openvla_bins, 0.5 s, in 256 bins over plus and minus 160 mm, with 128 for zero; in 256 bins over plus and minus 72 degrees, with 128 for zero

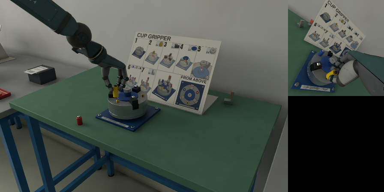R -104 -31 909, 2 90 44, 85 -25 47, 12, tips 15 31 124, 24 57 125, 6 59 125. Base. Camera 505, -3 -90 -43

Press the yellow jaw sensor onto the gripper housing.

129 132 129 128 128 128 0 128 128 128 128 128 128 128 128 128 128 128 128
